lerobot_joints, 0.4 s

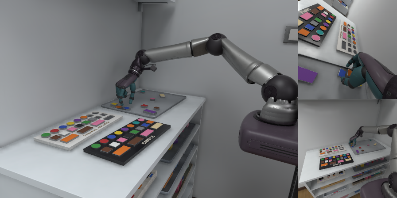R joints 28 66 56 58 -15 61 -73, 679 67 43, 0 0 -100, 22 98 0, 22, tips 15 21 124, 15 72 125, 6 43 74, -10 40 66, -22 39 59. Torso joints 575. Base. Camera 36 931 362, 50 -83 -27, -85 -53 5
{"j1.pos": 28.3, "j2.pos": 66.2, "j3.pos": 55.6, "j4.pos": 58.4, "j5.pos": -14.5, "j6.pos": 61.1, "j7.pos": -73.1, "grip.pos": 23, "thumb_x.pos": 15.1, "thumb_y.pos": 20.9, "thumb_z.pos": 124.2, "index_x.pos": 15.1, "index_y.pos": 72.4, "index_z.pos": 125.0, "middle_x.pos": 6.4, "middle_y.pos": 43.3, "middle_z.pos": 73.8, "ring_x.pos": -9.9, "ring_y.pos": 40.5, "ring_z.pos": 66.2, "little_x.pos": -21.6, "little_y.pos": 39.3, "little_z.pos": 59.2, "t1.pos": 574.6, "forward.pos": 0.0, "left.pos": 0.0, "turn_left.pos": 0.0}

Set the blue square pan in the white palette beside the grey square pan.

{"j1.pos": 28.0, "j2.pos": 67.7, "j3.pos": 55.9, "j4.pos": 56.5, "j5.pos": -14.8, "j6.pos": 63.9, "j7.pos": -76.3, "grip.pos": 23, "thumb_x.pos": 15.4, "thumb_y.pos": 21.2, "thumb_z.pos": 124.2, "index_x.pos": 15.1, "index_y.pos": 71.9, "index_z.pos": 125.0, "middle_x.pos": 6.4, "middle_y.pos": 43.5, "middle_z.pos": 73.9, "ring_x.pos": -9.9, "ring_y.pos": 40.5, "ring_z.pos": 65.9, "little_x.pos": -21.2, "little_y.pos": 39.3, "little_z.pos": 58.7, "t1.pos": 574.6, "forward.pos": 0.0, "left.pos": -0.1, "turn_left.pos": 0.0}
